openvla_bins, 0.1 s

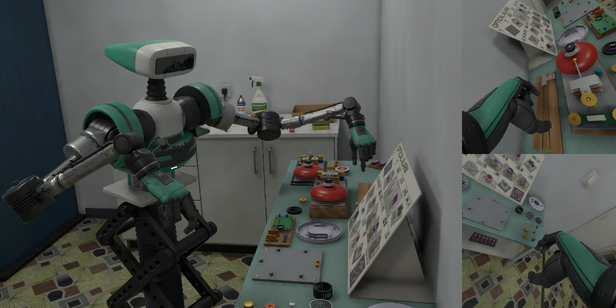R -125 166 1109, 7 96 28, 86 8 -50, 49, tips 15 14 124, 24 79 125, 6 79 125, -10 40 66, -21 39 60. L 458 39 1692, 7 96 28, -13 -27 96, 41, tips 15 -8 125, 15 -85 125, 6 -44 74, -10 -40 66, -22 -39 60. Base. Camera 648, -7 -96 -28

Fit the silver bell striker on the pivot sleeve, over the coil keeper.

128 128 128 128 128 128 132 128 128 128 128 128 128 128 128 128 128 128 128 128 128 128 128 128 128 128 128 128 110 128 128 128 128 128 128 128 128 128 128 128 128 128 128 128 120 143 117
